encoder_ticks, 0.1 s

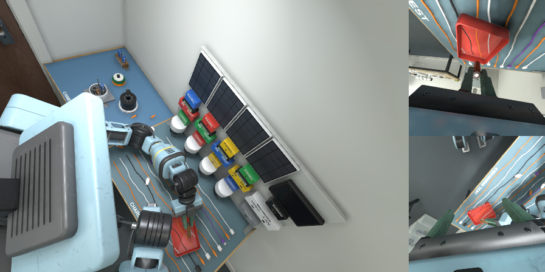R joints 148 21 -86 101 -63 97 -97, 430 -46 249, 0 0 -100, 0 100 0, 110. L joints 93 18 -49 91 -110 73 165, 599 -23 102, 24 -67 -70, 94 33 0, 17. Torso joints 330. Base. Camera 385 -59 940, 29 45 -84, 95 -2 32
3735,2287,1064,3201,1326,3155,943,110,3103,2252,1485,3085,799,2879,3931,17,330,0,0,2048

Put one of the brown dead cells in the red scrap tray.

3735,2287,1064,3200,1326,3155,943,110,3099,2250,1483,3078,797,2874,3924,7,330,0,0,2048
